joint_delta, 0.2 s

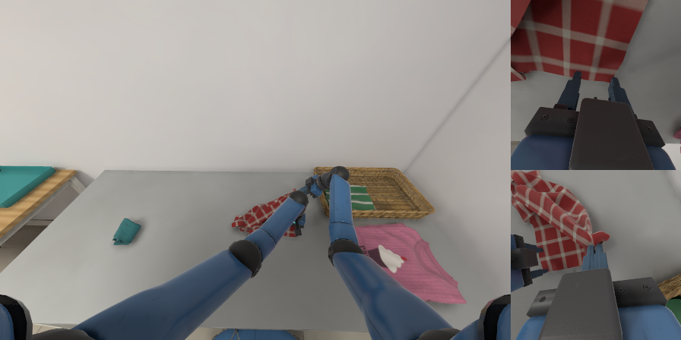R joints 14 37 68 37 -97 -81, 679 -227 931, 23 55 -80, 95 -30 7, 2. L joints -40 46 42 1 -91 27, 526 -169 833, -6 2 -100, -23 -97 0, 50. Torso joints 667. Base. Head 0 42. Camera 114 0 1600, 74 0 -67, 0 -100 0

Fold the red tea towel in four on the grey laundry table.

R500500499500500500501 L506492520498489496500 B500500500 E500501
